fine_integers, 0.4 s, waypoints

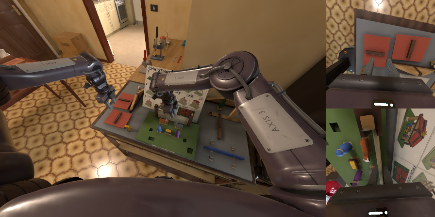R 522 -26 103, -7 -25 -96, 97 -25 0, 16. L 544 361 143, 0 -1 -100, 99 -17 0, 36. Base. Head 4 52. Camera 132 9 674, 61 4 -79, 7 -100 0
52220,-2572,10257,23458,18136,-3164,1580,54404,36073,14280,23995,20230,-72,3636,0,0,0,744,9112

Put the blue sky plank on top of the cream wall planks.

52388,-1715,13874,23458,18129,-3160,1580,54376,36062,14304,24003,20235,-57,3636,-4,5,-5,744,9112
